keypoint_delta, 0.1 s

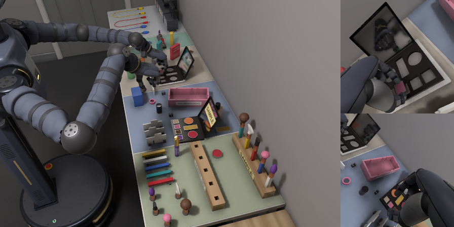R -109 695 858, 0 100 0, 85 0 53, 16, tips 15 25 124, 15 69 126, 7 44 74, -10 40 66, -22 40 59. L -84 880 1216, 1 100 0, -97 1 -24, 10, tips 15 -30 124, 16 -64 125, 7 -45 63, -10 -43 56, -22 -42 51. Base. Camera 1735, -3 70 71, 100 4 0

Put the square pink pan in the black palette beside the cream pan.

R500500500496500498504500502t500500500i500499500m500500500r500500500l500500500 L499501498510500504491500500t501489497i501510497m500500500r500500500l500500500
